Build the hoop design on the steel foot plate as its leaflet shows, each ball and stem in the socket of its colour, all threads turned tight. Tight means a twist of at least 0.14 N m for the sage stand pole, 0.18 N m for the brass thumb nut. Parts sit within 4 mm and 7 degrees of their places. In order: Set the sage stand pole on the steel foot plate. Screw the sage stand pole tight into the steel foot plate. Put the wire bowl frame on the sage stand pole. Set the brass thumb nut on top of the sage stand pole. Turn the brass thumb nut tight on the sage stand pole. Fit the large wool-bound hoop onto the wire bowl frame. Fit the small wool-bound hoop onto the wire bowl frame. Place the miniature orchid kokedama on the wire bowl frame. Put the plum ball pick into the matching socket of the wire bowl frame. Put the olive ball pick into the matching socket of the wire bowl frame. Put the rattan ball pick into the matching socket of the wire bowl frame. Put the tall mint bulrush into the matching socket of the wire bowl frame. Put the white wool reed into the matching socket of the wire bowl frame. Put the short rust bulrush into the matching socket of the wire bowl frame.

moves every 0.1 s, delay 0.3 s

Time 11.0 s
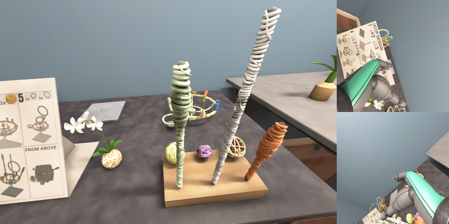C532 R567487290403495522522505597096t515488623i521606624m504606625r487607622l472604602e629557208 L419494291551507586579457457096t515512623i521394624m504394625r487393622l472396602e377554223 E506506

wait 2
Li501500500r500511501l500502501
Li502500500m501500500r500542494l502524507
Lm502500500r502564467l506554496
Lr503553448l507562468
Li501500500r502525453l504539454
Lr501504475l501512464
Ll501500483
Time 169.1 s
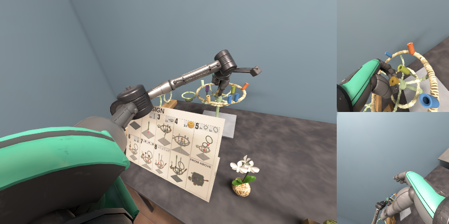C535 R613498251442495582581505558096t515488623i521606624m504606625r487607622l472604602e596565148 L558579390492598520458514410020t515472624i524439626m506435625r490458556l478458551e469549338 E548528

hold
L500499500
hold
hold
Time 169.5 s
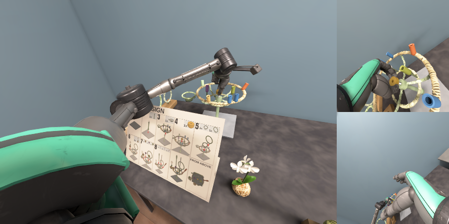C535 R613498251442495582581505558096t515488623i521606624m504606625r487607622l472604602e596565148 L557578390492598520458514410020t515472624i524439626m506435625r490458556l478458551e469549338 E548528

L500501499500500499500
L500503499
L500504500501500499500
L500505500
L500505500
L500499500
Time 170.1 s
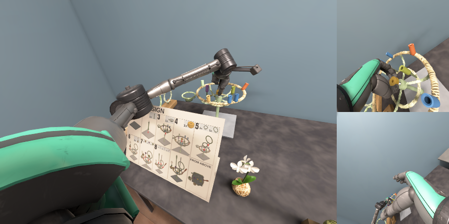C535 R613498251442495582581505558096t515488623i521606624m504606625r487607622l472604602e596565148 L558578390493598520458515410020t515472624i524439626m506435625r490458556l478458551e469549338 E548528

hold
hold
hold
hold
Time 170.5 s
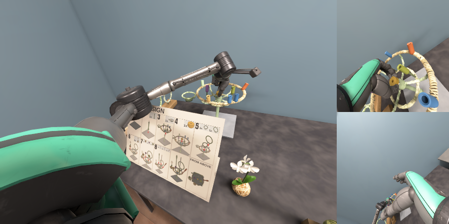C535 R613498251442495582581505558096t515488623i521606624m504606625r487607622l472604602e596565148 L558580390493598520458516411020t515472624i524439626m506435625r490458556l478458551e469550338 E548528

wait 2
L500500500
L500501500
L500502500
hold
L500502500
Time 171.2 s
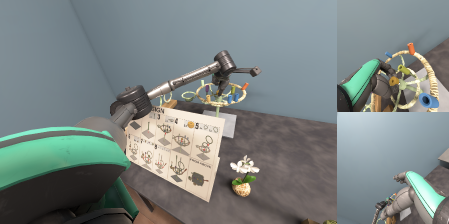C535 R613498251442495582581505558096t515488623i521606624m504606625r487607622l472604602e596565148 L558579390493598520458516411020t515472624i523439626m506435625r490458556l478458551e469549338 E548528

L499502500
L499502500
L500501500
L500501500
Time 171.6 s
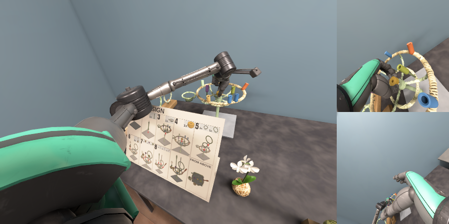C535 R613498251442495582581505558096t515488623i521606624m504606625r487607622l472604602e596565148 L558580390493598520458516411020t515472624i524439626m506435625r490458556l478458551e469550338 E548528

L500501500
L500501501
L500501500
L500502500
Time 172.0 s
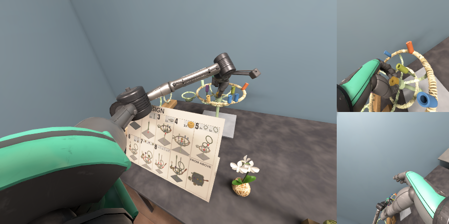C535 R613498251442495582581505558096t515488623i521606624m504606625r487607622l472604602e596565148 L558581390493598520458516411020t515472624i524439626m506435626r490458556l478458551e468550338 E548528

hold
Lt502483495m500511495
L500500501
L500499500t502482495i499508497m500512495
L501499500
L500498499
hold
L501499500
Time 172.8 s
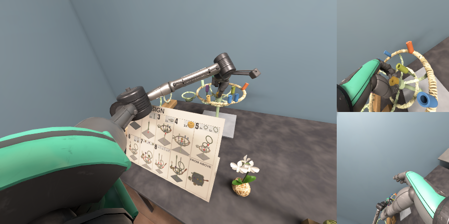C535 R613498251442495582581505558096t515488623i521606624m504606625r487607622l472604602e596565148 L558581390493598520458515410020t515472624i524439626m506435625r490458556l478458551e469550338 E548528

L501500500
L500501500
L500502500
L501503500
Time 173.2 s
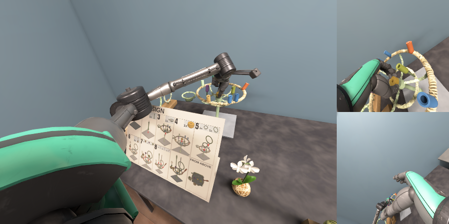C535 R613498251442495582581505558096t515488623i521606624m504606625r487607622l472604602e596565148 L558581390493598520458515410020t515472624i524439625m506435626r490458556l478458551e469550338 E548528

L500503500
L500502499
L499501500
L500500501
L500501501
hold
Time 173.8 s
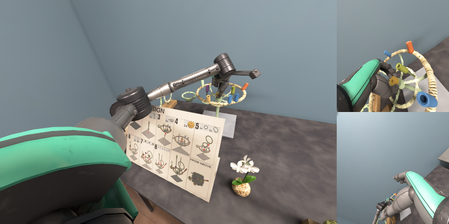C535 R613498251442495582581505558096t515488623i521606624m504606625r487607622l472604602e596565148 L558581390493598520458516411020t515471624i524439625m506434626r490458556l478458551e469550338 E548528

L500502500
hold
L499501501
L500500502
hold
L500499501
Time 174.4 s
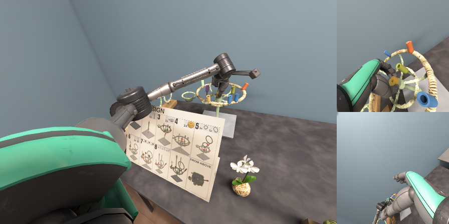C535 R613498251442495582581505558096t515488623i521606624m504606625r487607622l472604602e596565148 L558581390493598520458516411020t515472624i524439625m507435626r490458556l478458551e469550338 E548528

L501499501
hold
L500500500t503481495i498507498
L500501500
hold
L500502501
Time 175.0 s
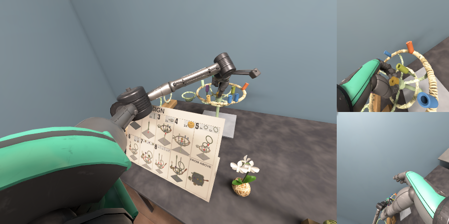C535 R613498251442495582581505558096t515488623i521606624m504606625r487607622l472604602e596565148 L558581390493598520458515410020t515472624i524439625m507435625r490458556l478458551e469550338 E548528

L501502501t503483495i499507498
L502500500
L501500500
L500500500
L500501500t502484495i499506498m499511495
hold
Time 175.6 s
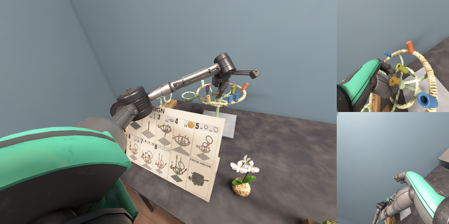C535 R613498251442495582581505558096t515488623i521606624m504606625r487607622l472604602e596565148 L558581390493598520458515410020t515472624i524439625m507435625r490458556l478458551e469550338 E548528

L500502500
Lt503482495
L501500499t503479494i498508497m500513494
L502500498t503478493i498509497
L501500498m500514494
L500498498
L500499499
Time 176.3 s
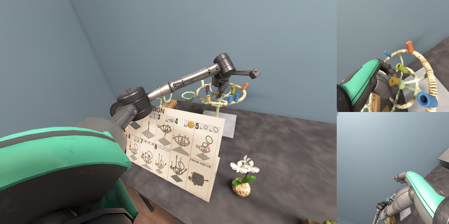C535 R613498251442495582581505558096t515488623i521606624m504606625r487607622l472604602e596565148 L558581390493598520458516411020t515472624i524439625m506435625r490458556l478458551e469551338 E548528

hold
L500500499
L500501500t503480494i499508497
hold
L501502499
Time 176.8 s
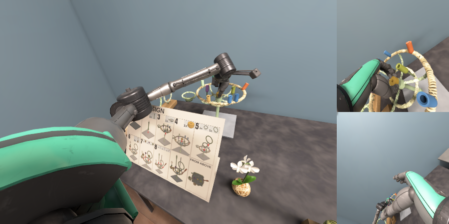C535 R613498251442495582581505558096t515488623i521606624m504606625r487607622l472604602e596565148 L558581390493598520458516411020t515471624i523439625m506434626r490458556l478458551e469551338 E548528

L501501498t503481495m499513494
L499500497
L500500500
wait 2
L500501501
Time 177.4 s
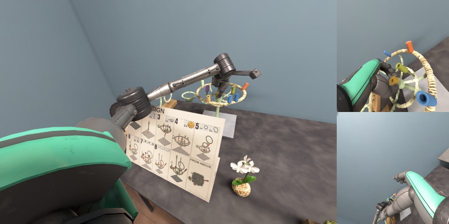C535 R613498251442495582581505558096t515488623i521606624m504606625r487607622l472604602e596565147 L557581390493598520458516411020t515470624i524438625m506434626r490458556l478458551e468551338 E548528

hold
L500502499
L499501499
L498500501
L498500500
L498498500
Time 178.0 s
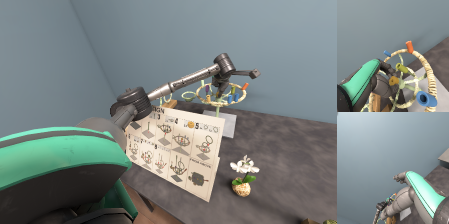C535 R613498251442495582581505558096t515488623i521606624m504606625r487607622l472604602e596565148 L558581390493598520458516411020t515471624i524438625m506434625r490458556l478458551e469551338 E548528

L498498502
L499499501
L499500500
L499501500t500482495m500514494
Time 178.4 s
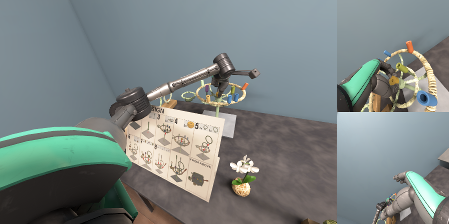C535 R613498251442495582581505558096t515488623i521606624m504606625r487607622l472604602e596565148 L557581390493598520458515411020t516471624i524438625m506434625r490458556l478458551e468551338 E548528

L499502501
hold
L499502500t500482494
L498501502
L499500502
hold
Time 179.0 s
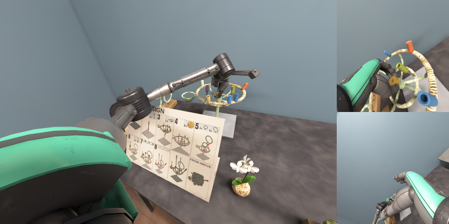C535 R613498251442495582581505558096t515488623i521606624m504606625r487607622l472604602e596565148 L557581390493598520458516411020t516471624i524438625m506434625r490458556l478458551e468551338 E548528

L500501501t500480493i498510497m500514493
Lt500479493
L500502501
L499502501t500478492m499515493
L500501502
L500500502
L500500501
L500501501t500476492i498510497
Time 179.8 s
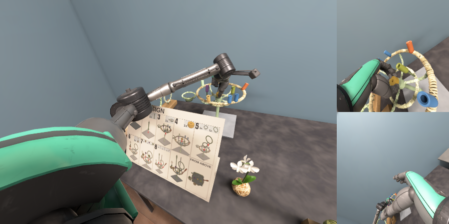C535 R613498251442495582581505558096t515488623i521606624m504606625r487607622l472604602e596565148 L557581391493598520458516411020t516471624i524438625m507435625r490458556l478458551e468551338 E548528

hold
L500502500
L500502501t500477493i498509497
L501500502
Lt501479494m499514494
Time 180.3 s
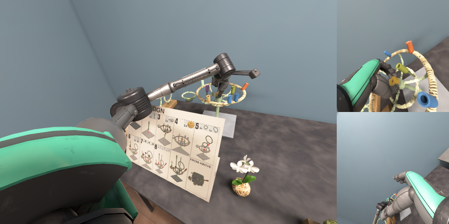C535 R613498251442495582581505558096t515488623i521606624m504606625r487607622l472604602e596565148 L558581391493598520458515410019t516471624i524439625m506435625r490458556l478458551e469551338 E548528

L500501501i499508498
L500501500t501479494i499507498m500513494
L500502500t500480494m500512494
Lt500481495i499506498
L501501501t500482495m499512495
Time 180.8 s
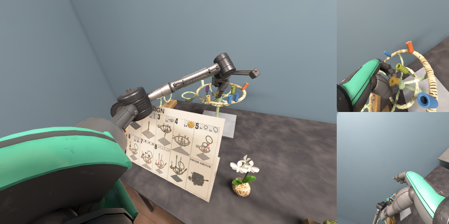C535 R613498251442495582581505558096t515488623i521606624m504606625r487607622l472604602e596565148 L558581391493598520458515410020t515472624i524439625m506435625r490458556l478458551e469551338 E548528

L502500502
L503500501
L502499501i499505498m500511495
L502498500
L501499500
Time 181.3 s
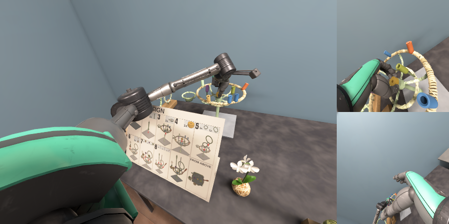C535 R613498251442495582581505558096t515488623i521606624m504606625r487607622l472604602e596565148 L558581391493598520458515410020t515472624i524439625m506436625r490458556l478458551e469551338 E548528

L501500500
L501501500
L501501500t501480494i499506498m500512494
hold
L502501500
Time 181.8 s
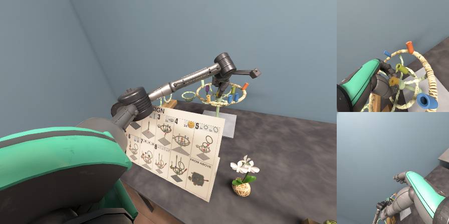C535 R613498251442495582581505558096t515488623i521606624m504606625r487607622l472604602e596565148 L558581390493598520458515410020t515472624i524439625m506435625r490458556l478458551e469551338 E548528

L503500499
L502499499t501479493m500513494
L501500499t502478493i499507498
hold
L501501499
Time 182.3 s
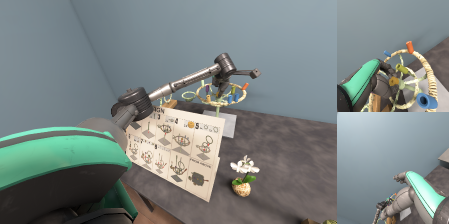C535 R613498251442495582581505558096t515488623i521606624m504606625r487607622l472604602e596565148 L558581390493598520458515410020t514472624i524440625m506435625r490458556l478458551e470551338 E548528

hold
L502501499
L502500498
L501500498t502480494
hold
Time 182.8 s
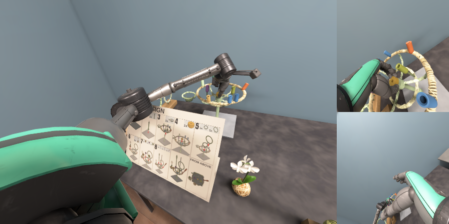C535 R613498251442495582581505558096t515488623i521606624m504606625r487607622l472604602e596565148 L558581390493598520458516410020t514472624i524439625m507435625r490458556l478458551e469551338 E548528

hold
L501501499
hold
L501501498
L501500498
hold
L500500499
hold
L500501499t503480494i498507498
hold
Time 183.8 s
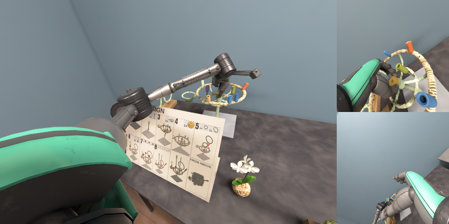C535 R613498251442495582581505558096t515488623i521606624m504606625r487607622l472604602e596565148 L558581390493598520458516410020t514471624i524439625m507434625r490458556l478458551e469551338 E548528

L500500497
L500500499
hold
Lt503482495
L500501500
Lt503483495
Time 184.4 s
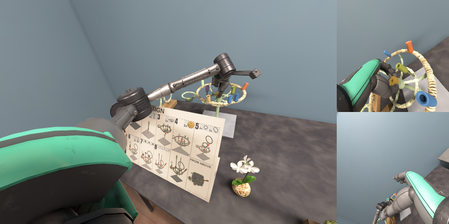C535 R613498251442495582581505558096t515488623i521606624m504606625r487607622l472604602e596565148 L558581390493598520458516411020t515471624i524438626m507434625r490458556l478458551e468551338 E548528

L500501499m499514494
L499500498
hold
L500500500
hold
L500501500
hold
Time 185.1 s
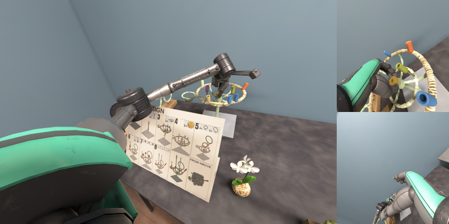C535 R613498251442495582581505558096t515488623i521606624m504606625r487607622l472604602e596565147 L557581390493598520458516411020t515471624i524438626m507434625r490458556l478458551e468551338 E548528

hold
L499500499
L497499499
hold
L498498499
L498498499
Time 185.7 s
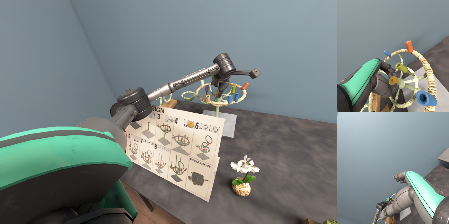C535 R613498251442495582581505558096t515488623i521606624m504606625r487607622l472604602e596565148 L557581390493598520458516411020t515471624i524438626m507434625r490458556l478458551e468551338 E548528

L499499500
hold
L499500500
L499501500
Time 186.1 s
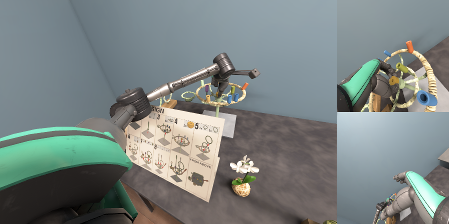C535 R613498251442495582581505558096t515488623i521606624m504606625r487607622l472604602e596565147 L557581390493598520458516411020t516470624i524438626m507434625r490458556l478458551e468551338 E548528

hold
L498502500
L497501500
L497499501
L499500501
hold
L499501501
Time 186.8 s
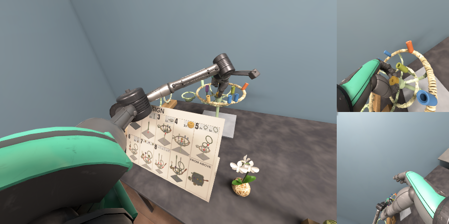C535 R613498251442495582581505558096t515488623i521606624m504606625r487607622l472604602e596565148 L557581390494598520458516411020t516470624i524437626m507434625r490458556l478458551e468551338 E548528

hold
L499502501
L498501502
L498500502t500483495
L499500502
hold
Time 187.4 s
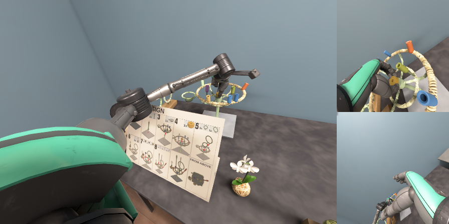C535 R613498251442495582581505558096t515488623i521606624m504606625r487607622l472604602e596565148 L557581390494598520458516411020t517471624i524438626m507434625r490458556l478458551e468551338 E548528

L499501501
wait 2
L499500503
L499500502
L499500501
L499501501
hold
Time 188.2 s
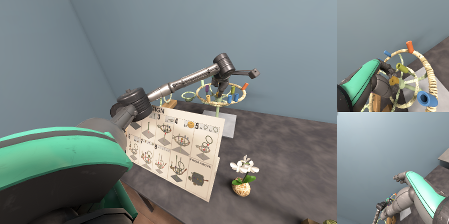C535 R613498251442495582581505558096t515488623i521606624m504606625r487607622l472604602e596565148 L557581390493598520458515411020t516471624i524438626m507435625r490458556l478458551e468551338 E548528

Lt499483495i499507498
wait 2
L498501500500521500500t499485495i499506498m499511495
L497501500500543500500t499488497i499505499m499510496
L496502499500549499500t499489497i499503499m500509496
L496501500500547499500t499490497e476494499
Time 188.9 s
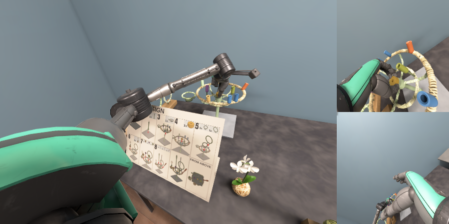C535 R613498251442495582581505558096t515488623i521606624m504606625r487607622l472604602e596565148 L557581390494598520455515412020t516471624i524438626m507435625r490458556l478458551e468551338 E548528

L497501501500545499500m500509497
L497501501500543499500m499510496
L497501501500539499500t499489497i499505498
L499501501500524498500
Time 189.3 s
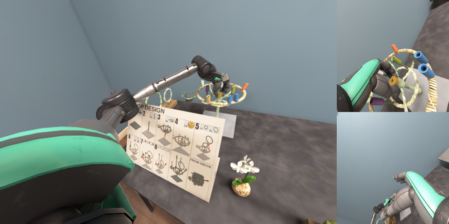C535 R613499251442495582581505558096t515488623i521606624m504606625r487607622l472604602e596565148 L557581390507598519409514460020t516471624i524438626m507434625r490458556l478458551e456551338 E548528

L500500500500509499500
hold
hold
Lt499492498i499503499m500507497
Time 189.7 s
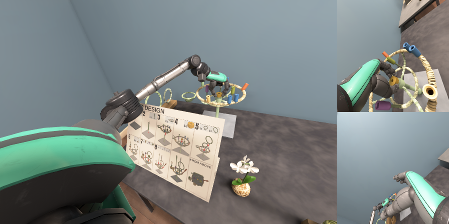C535 R613499251442495582581505558096t515488623i521606624m504606625r487607622l472604602e596565148 L556582390516598514401516503020t516471624i524438625m506434625r490458556l478458551e459552338 E548528

L500501500500496499500t500498500i500501500m500502500
L500501500500482500500t500501500i500499500m500499500
L501501500500467501500t500501500i500498500m500499500
L501501499501459501500t500502500i500498500m500498500
L501500499502456500500t500502500i500498500m500498500
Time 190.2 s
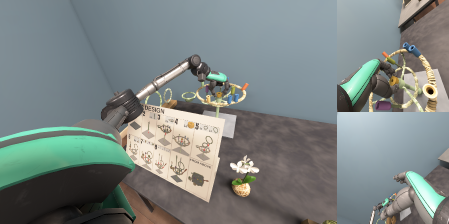C535 R613499251442495582581505558096t515488623i521606624m504606625r487607622l472604602e596565148 L556582390515598514401515501021t515472624i524438625m506434625r490458556l478458551e459552338 E548528

L502499500502453500500t500505500i500493500m500496499r500501502l500501501
L502499501502450499500i499492499m500496499r500501504l501502503
L503499501502449499500i499493500m500498500l501502506
L503499501502448500500i500497500r500501506l500500504
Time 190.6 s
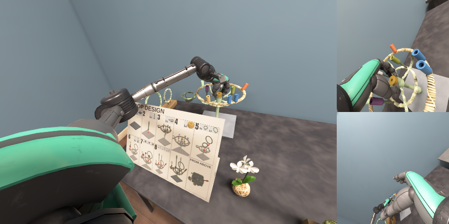C535 R613499251442495582581505558096t515488623i521606624m504606625r487607622l472604602e596565148 L556582390504598521415514450027t515474624i524434626m506430626r490458556l478458551e456550338 E548528

L503499501502447501500i500500501l500501503
L503499501503447501500r500501505l500500502
L502500500503456501500i500501500r500500502e559491482
L500500498501475501500r500500502l501500502
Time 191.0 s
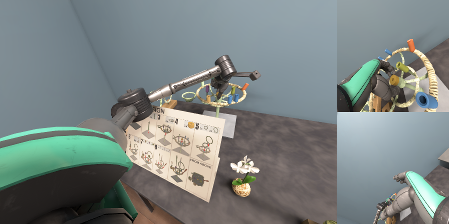C535 R613499251442495582581505558096t515488623i521606624m504606625r487607622l472604602e596565148 L557582390490597521471517406036t515478624i524426625m506427625r490459561l478460556e472552337 E548528

hold
L499499500500499500500
Ll500500501
Lt500497501i500505500m501505500
